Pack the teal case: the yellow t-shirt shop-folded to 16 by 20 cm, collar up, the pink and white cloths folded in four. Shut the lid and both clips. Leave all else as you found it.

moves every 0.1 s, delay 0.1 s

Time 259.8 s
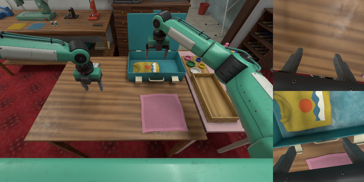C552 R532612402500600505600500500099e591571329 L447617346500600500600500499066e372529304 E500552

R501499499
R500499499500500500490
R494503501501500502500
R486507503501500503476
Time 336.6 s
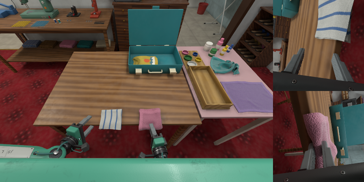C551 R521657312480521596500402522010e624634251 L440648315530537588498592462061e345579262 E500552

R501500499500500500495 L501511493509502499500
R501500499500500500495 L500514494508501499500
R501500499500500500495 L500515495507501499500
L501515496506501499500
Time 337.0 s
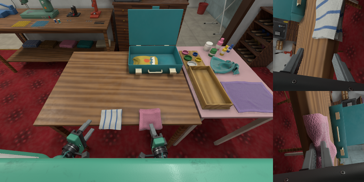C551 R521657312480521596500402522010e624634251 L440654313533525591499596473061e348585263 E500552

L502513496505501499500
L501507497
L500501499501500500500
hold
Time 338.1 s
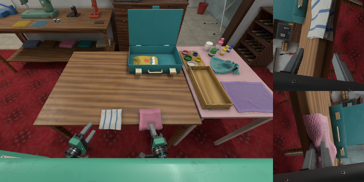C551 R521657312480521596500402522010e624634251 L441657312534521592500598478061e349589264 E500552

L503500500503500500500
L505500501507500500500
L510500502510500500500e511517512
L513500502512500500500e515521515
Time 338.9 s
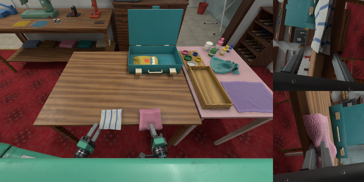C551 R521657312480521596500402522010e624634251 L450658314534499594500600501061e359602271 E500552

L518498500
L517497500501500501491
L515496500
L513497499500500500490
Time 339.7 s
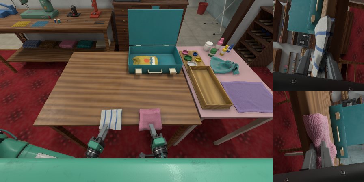C551 R521657312480521596500402522010e624634251 L462657314534498594500600502022e366610276 E500552

L509499499497500500500
L508498498496500500494
L506498498496500500500
L504499498496500500494
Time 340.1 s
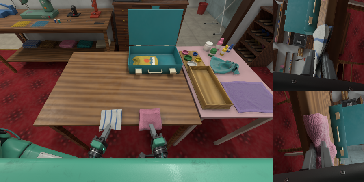C551 R521657312480521596500402522010e624634251 L465656313534503594500600497016e367611277 E500552

L503499499497500500500
L501499499498500500497
L500499499498500500500
L500499499499500500506
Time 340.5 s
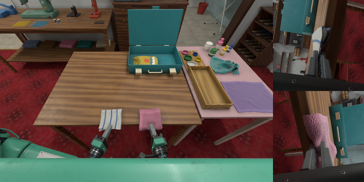C551 R521657312480521596500402522010e624634251 L466656313533507594500600493004e366610277 E500552

hold
L500499500500500500495
L500499500500500500495
hold
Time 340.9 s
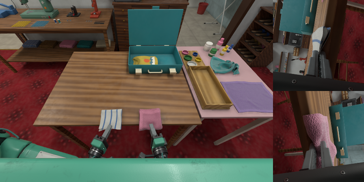C551 R521657312480521596500402522010e624634251 L465656313533507594500600493003e366610277 E500552

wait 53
R500499502497500500500 L501498501498500500500
R500496504495500500500 L501496503495500500500
R501494505494500500500 L500495505493500500500
R501493505493500501500 L499495506493500500500
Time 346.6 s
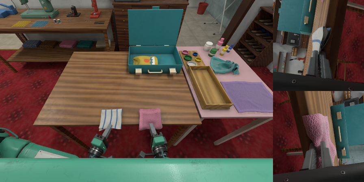C551 R521656313480526594499404527010e624633252 L466655314534512594500599488003e365608277 E500552

R500493506492500501500 L500493508493500500500
R500492507492500500500 L500491511493500500500
R500491507492500500500e500496514 L500489514492500500500
R500490508491500500500 L500487517492499500490
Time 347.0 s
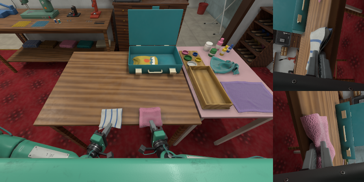C551 R521653316480537591500407538009e624632257 L466654315535525590500596473004e362603278 E500552

R501491509489500500500 L500485520493499500500e497483512
R501490509488500500500 L501488519493500500500
R500488509488500500500 L500490510489500500500
R499486508488500500500 L500488508487500500500
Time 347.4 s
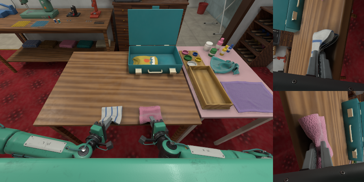C551 R522649320480551584500415552009e623630263 L466649322534537586500592461003e360596281 E500552

R500485510488500500500 L500487509487500500500
R501484512487500500500 L500487511486500500500
R501484512486500500500 L501486512486500500500
R500483512486499500500 L500484513485500500500
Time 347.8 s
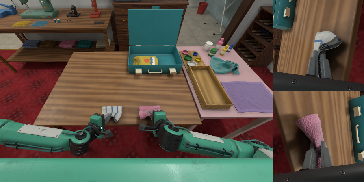C551 R522642325480565573500426567009e621628273 L466644326534553577500582443003e358587285 E500552

R500482513485499500500e493488530 L500484512485500500500
R500482513485500500500e491487531 L500484512484500500500
R500483512484500500500 L500484512484500501500
R500483512484500500500 L500483512484500501500
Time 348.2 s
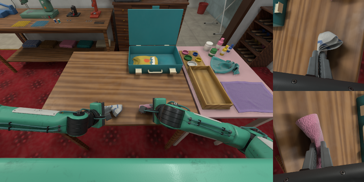C551 R522634332480581555500444583009e617623285 L466636333534571561500565424003e358574290 E500552

R501482512484500500500 L500484511483499500500e504467514
R501482512483500500500 L500483511482499500500
R501484512483500500500 L500483511482500500500
R501484512483500500500e492482525 L500484511482500500500
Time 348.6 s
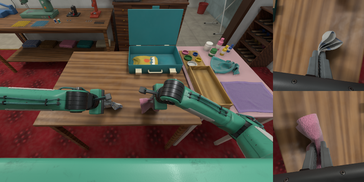C551 R522627337480591536500463593009e612618296 L466630337534583544500547412003e359561295 E500552

R501483511483499500500e497474527 L500484510482500500500
R502483511483500501500e499471525 L501484509482499500500
R503484510487505501500e501474520 L501487507483498499500
R504485510491510501500e503475516 L500489505485495499500
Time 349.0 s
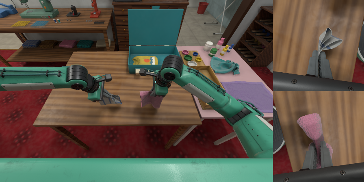C551 R522621342480597513501486599009e611606306 L466624342534592521501522402003e362553299 E500552

R504485510494514501500e505477512 L499490505490490499500
R505485511496517501500e506478510 L499491505495485499500
R506487511497517501500e507478508 L498493504497483499500
R506488510497517501500e507478507 L497494504497482499500
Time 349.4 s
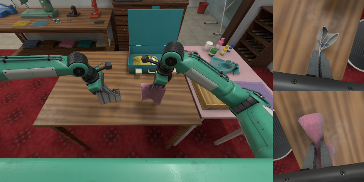C551 R524614347481598510522495597009e614596310 L465620345533593514518509402003e363551300 E500552

R506488510497517501500e507479506 L497494504496482499500
R507488510497518501500e504486505 L497495504496482499500
R507490510498517501500e501492503 L498495504497483499500
R507491510498517501500e502489503 L498495503497483499500
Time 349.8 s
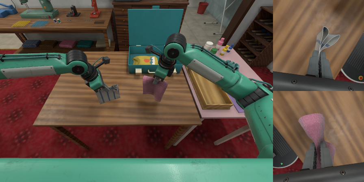C551 R527610352482598510547499588009e616590312 L464618347530594517543503410003e363550300 E500552

R507491510499517501500e503484504 L497496502498483500500
R506492510500517500500e504488503 L497497503499483500500
R506493510500516500500 L498497503500484500500
R506493510500516500500 L498497503500484500500
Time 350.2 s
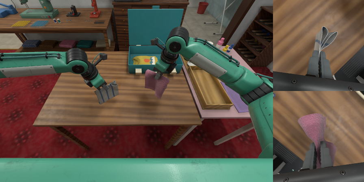C551 R530607357485598513567500574009e617584314 L462617349526594522564500424003e364549301 E500552

R507493510500516500500 L498497503501484500500
R507493510500515500500 L498497502501484500500
R506494509500515500500 L497497501500485500500e504496504
R506494508500514500500e501490503 L497498502500485500500
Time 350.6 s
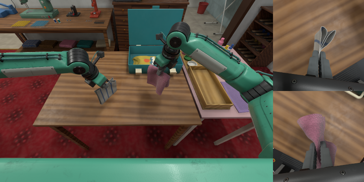C551 R532604362488598516582500557009e616583315 L461616350520594528581500441003e365549302 E500552

R506494508500514500500e504485503 L498498502500486500500
R506495508500514500500e502488503 L498498501500486500500
R506495508500513500500 L498497502500487500500
R506496507500512500500 L498498501500487501500
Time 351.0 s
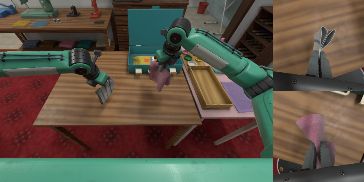C551 R535602365492598518592500539009e617578316 L460615351514594532591500460003e366548303 E500552

R505496507500512500500 L498498501500488501500
R505496507501511500500 L499498501501489500500
R505496506501511500500 L499499500501489500500
R505497505500510500500e500492502 L498499499500490500500
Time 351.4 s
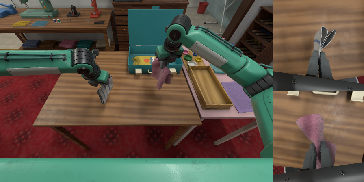C551 R537601369496598520598500522009e616578316 L459615352507594534598500478003e368548305 E500552

R504498505500509500500e502488502 L498498500500491500500
R504497505500509500500e501489502 L498499500500491500500
R504498504500509500500e501494501 L499499500500491500500
R504498504500508500500e499499501 L499499500500492500500
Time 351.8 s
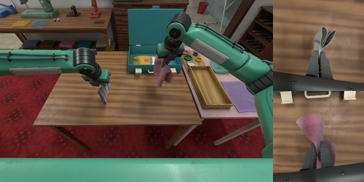C551 R539600372498598520600500509009e617573317 L458615352503594534600500492003e369548306 E500552

R504499503500507500500e498501501 L499499499500493500500
R503498503500506500500 L499499499500494500500
hold
hold
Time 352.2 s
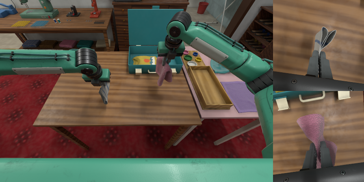C551 R540600373500598520600500501009e616573317 L458615353500594534600500500003e370548307 E500552

hold
hold
hold
R501499498500501500500 L500499498
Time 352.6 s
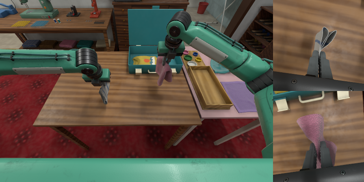C551 R540600373500598520600500501009e616573317 L458615353500594534600500500003e370548307 E500552

hold
hold
R500499499
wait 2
B502499500
B509493500
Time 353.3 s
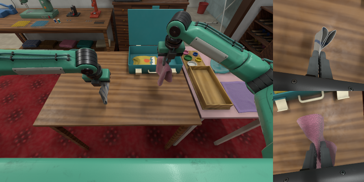C551 R540600373500598520600500501009e617573317 L458615352500594534600500500003e370548307 E500552

B521484500
B533475500
B541470499
B545467499
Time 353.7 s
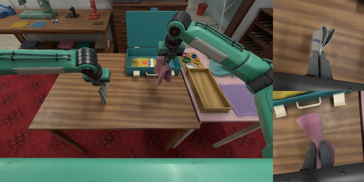C551 R541600374500598520600500501009e619573320 L458615353500594535600500500003e373549311 E500552

B545466500
B540470500
B532477500
B521485499
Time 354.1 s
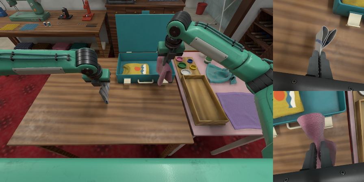C552 R540601373500598519600500501009e617573318 L458615352500594534600500500003e370548307 E500552

B509493500
hold
hold
hold
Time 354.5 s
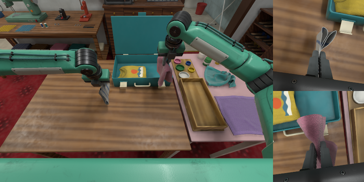C551 R540600373500598520600500501009e617573317 L458615352500594535600500500003e370548307 E500552

hold
hold
hold
hold
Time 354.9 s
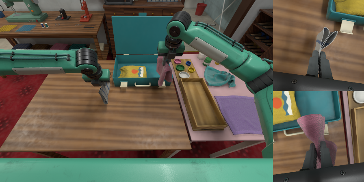C552 R540600373500598519600500501009e616573317 L458615352500594534600500500003e370548307 E500552

hold
hold
hold
hold
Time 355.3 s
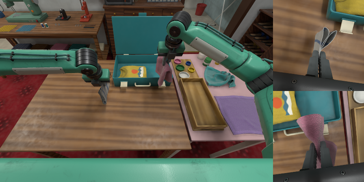C551 R540600373500598520600500501009e617573317 L458615352500594534600500500003e370548307 E500552

hold
hold
hold
hold
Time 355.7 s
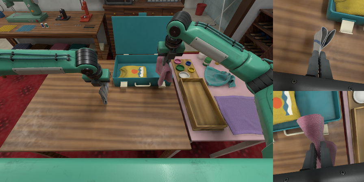C551 R540600373500598520600500501009e617573317 L458615352500594534600500500003e370548307 E500552

hold
hold
hold
hold
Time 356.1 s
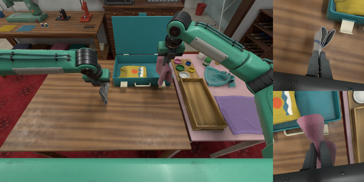C551 R540600373500598520600500501009e617573317 L458615352500594534600500500003e370548307 E500552

hold
hold
R500499504500501497500
R500499510500501495500
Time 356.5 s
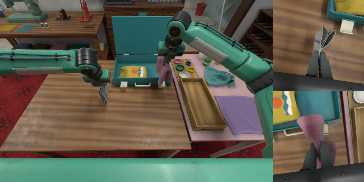C551 R540600373500598520600500501009e616573318 L458615352500594534600500500003e370548307 E500552

R500499514500500493500e488485510
R501500517501500491500e487479511
R501500519501500489500e481481513
R501502521500500488500e477488513
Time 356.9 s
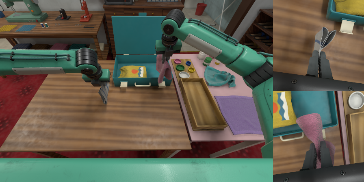C551 R541601380512597520599488501009e610566322 L458615352500594534600500500003e370548307 E500552

R500503524500500488500e474483514
R500503525501500487500e472479514
R501502526501500485500e469482513
R502504526501500485500
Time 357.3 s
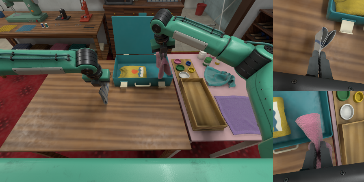C551 R541602391530594520595470501009e598558328 L458615352500594534600500500003e370548307 E500552

R501505527501500485500
R501507529501500484500
R501509531501500484500
R501511531501500484500
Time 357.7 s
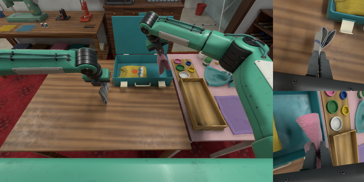C551 R542605404550584519586449500009e582557333 L458615352500594534600500500003e370548307 E500552

R501513527501500485500
R501514520501499486500
R502514511500499488500
R503515504500500489500
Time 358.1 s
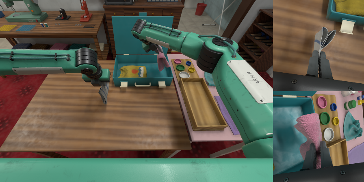C552 R542611415567572520573432500009e565560334 L458615352500594534600500500003e370548307 E500552

R504517501501500491500
R504518499500500493500
R504516498500500495500
R503513498500499496500
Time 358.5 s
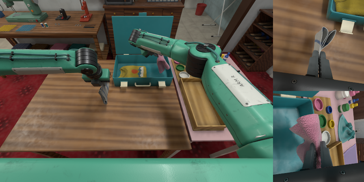C552 R544619416575563520564423500009e559565333 L458615352500594534600500500003e370548307 E500552

R503508498500499497500
hold
hold
hold
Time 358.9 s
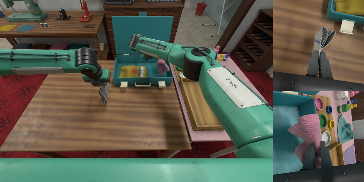C552 R544621416577561520562422501009e558567333 L458615352500594534600500500003e370548307 E500552

hold
hold
hold
R502499498
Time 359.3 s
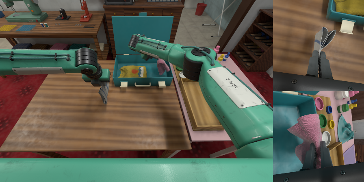C552 R544621416576561520562422501009e558567333 L458615352500594534600500500003e370548307 E500552

hold
hold
hold
hold
